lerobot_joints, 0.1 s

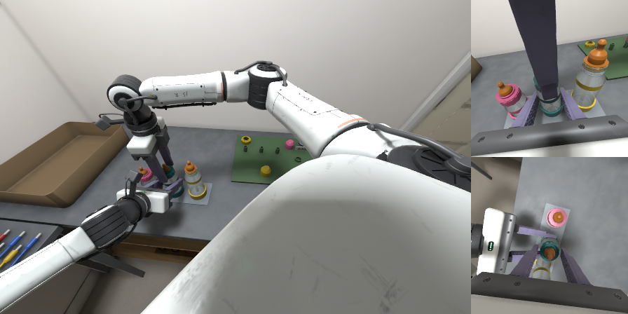R joints 90 30 -89 85 -91 90 -169, 520 -147 126, 1 0 -100, 69 -72 1, 59. L joints 72 17 -99 95 -153 34 -124, 520 -146 64, 48 -66 -57, -81 -59 0, 52. Torso joints 377. Base. Head -47 45. Camera 125 -59 528, 48 -51 -71, -73 -68 0
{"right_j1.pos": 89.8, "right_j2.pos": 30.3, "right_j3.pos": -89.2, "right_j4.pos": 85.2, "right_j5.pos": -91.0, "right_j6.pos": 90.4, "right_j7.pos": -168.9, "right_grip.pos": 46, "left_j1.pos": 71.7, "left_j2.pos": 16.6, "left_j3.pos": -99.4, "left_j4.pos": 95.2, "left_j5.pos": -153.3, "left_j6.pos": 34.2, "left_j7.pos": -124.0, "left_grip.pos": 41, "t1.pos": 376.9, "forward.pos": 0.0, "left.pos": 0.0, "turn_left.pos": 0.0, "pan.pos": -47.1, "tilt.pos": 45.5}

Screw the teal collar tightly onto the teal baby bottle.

{"right_j1.pos": 89.8, "right_j2.pos": 30.4, "right_j3.pos": -89.2, "right_j4.pos": 85.3, "right_j5.pos": -91.0, "right_j6.pos": 90.3, "right_j7.pos": -168.9, "right_grip.pos": 34, "left_j1.pos": 71.7, "left_j2.pos": 16.6, "left_j3.pos": -99.4, "left_j4.pos": 95.2, "left_j5.pos": -153.3, "left_j6.pos": 34.2, "left_j7.pos": -124.0, "left_grip.pos": 36, "t1.pos": 376.9, "forward.pos": -0.2, "left.pos": 0.0, "turn_left.pos": 0.0, "pan.pos": -47.0, "tilt.pos": 45.4}
